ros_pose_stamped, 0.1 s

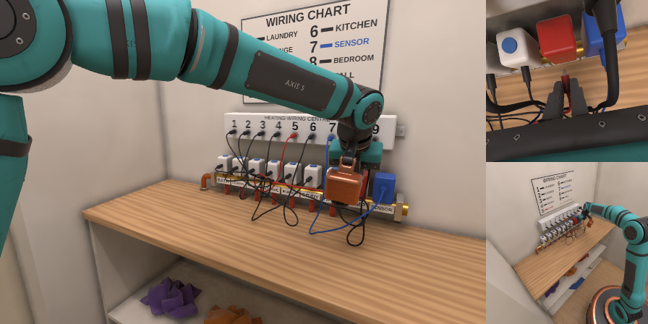R 784 -443 140, 46 -4 -89, -10 -100 0, 11. Camera 80 -456 366, 88 41 -25, 42 -91 -2
pose: {position: {x: 0.7843, y: -0.4431, z: 0.1400}, orientation: {x: 0.970, y: -0.048, z: 0.237, w: 0.011}}
gripper: {position: 0.0114}

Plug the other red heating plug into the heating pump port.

pose: {position: {x: 0.7946, y: -0.4450, z: 0.1297}, orientation: {x: 0.969, y: -0.051, z: 0.242, w: 0.012}}
gripper: {position: 0.0000}
